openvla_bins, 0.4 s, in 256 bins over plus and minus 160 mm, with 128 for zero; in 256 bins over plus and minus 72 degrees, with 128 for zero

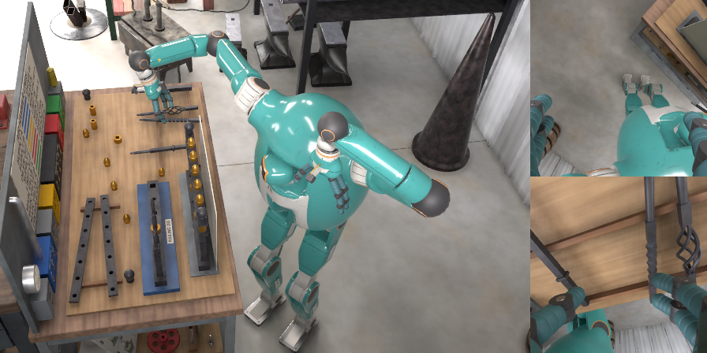R -367 -239 2200, 27 67 70, 9 -74 67, 67, tips 0 -43 145, 12 41 146, -12 41 147. L 144 42 1566, -6 68 74, -78 -49 39, 126, tips 0 75 145, 12 -74 147, -12 -74 147. Base. Camera 2446, 6 -68 -73

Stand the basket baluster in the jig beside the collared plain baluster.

137 89 185 129 110 109 136 128 128 128 128 128 128 128 128 128 128 128 128 128 128 128 255 128 128 128 128 128 128 128 128 128 128 128 128
